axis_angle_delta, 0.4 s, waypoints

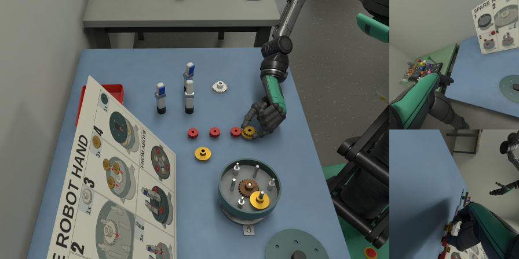R 379 -285 23, 83 -8 -55, 10 100 0, 13, tips 15 25 125, 15 63 125, 7 44 67, -9 41 60, -21 40 54. L 542 178 242, 0 0 -100, -100 0 0, 96, tips 15 12 123, 21 -106 124, 4 -106 125, -12 -107 122, -28 -104 102. Base. Camera 849 8 686, -42 -46 -78, -75 66 2

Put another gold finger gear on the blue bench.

right position: 0.0 0.2 1.3; rotation: 0.12 0.94 -0.31 4.4; gripper: 0.0; thumb: 0.1 0.6 -0.1; index: 0.1 -0.6 -0.2; middle: 0.0 0.0 -0.1; ring: -0.1 0.1 -0.1; little: 0.0 0.1 -0.1
left position: 0.0 0.0 0.0
base: 0.0 0.0 0.0
